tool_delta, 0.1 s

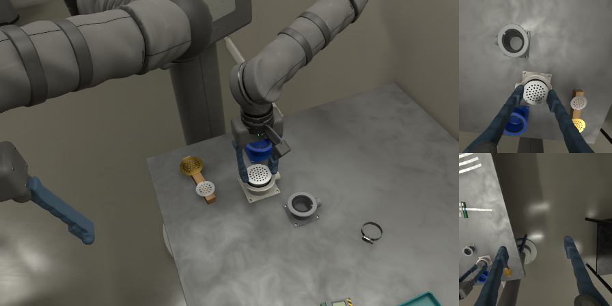R -283 426 236, 0 100 0, -95 0 -32, 124. L 17 683 558, 0 100 0, -95 0 -30, 53. Camera 744, -5 74 67, 100 7 0

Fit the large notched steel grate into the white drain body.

R500500500 L500500509500500499499
